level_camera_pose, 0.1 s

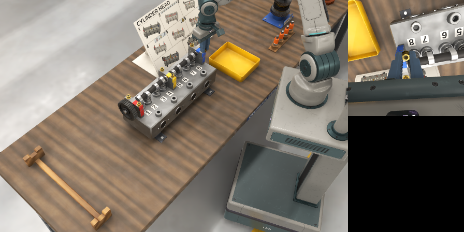R 131 1079 1184, 1 100 0, -75 1 -66, 12. Base. Camera 1312, 0 80 61, 100 0 0
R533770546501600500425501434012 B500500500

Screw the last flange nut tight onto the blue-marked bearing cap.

R531769552501600500447501415006
